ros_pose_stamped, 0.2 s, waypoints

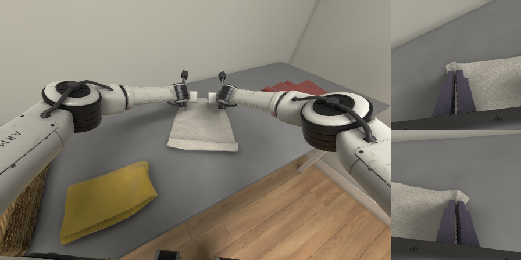R 801 -50 805, 79 6 -61, 8 -100 1, 5. L 795 124 805, 79 6 -61, 6 -100 -1, 5. Base. Head 6 46. Camera 150 8 1234, 69 7 -72, 10 -100 0
right_pose: {position: {x: 0.8008, y: -0.0496, z: 0.8046}, orientation: {x: -0.896, y: -0.040, z: -0.442, w: 0.012}}
right_gripper: {position: 0.0050}
left_pose: {position: {x: 0.7945, y: 0.1243, z: 0.8049}, orientation: {x: -0.897, y: -0.026, z: -0.442, w: 0.018}}
left_gripper: {position: 0.0052}
base: {forward: 0.0000, left: 0.0000, turn_left: 0.000}
head: {pan: 0.099, tilt: 0.799}

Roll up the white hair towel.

right_pose: {position: {x: 0.8019, y: -0.0494, z: 0.8051}, orientation: {x: -0.895, y: -0.040, z: -0.443, w: 0.013}}
right_gripper: {position: 0.0067}
left_pose: {position: {x: 0.7945, y: 0.1240, z: 0.8044}, orientation: {x: -0.896, y: -0.026, z: -0.442, w: 0.018}}
left_gripper: {position: 0.0070}
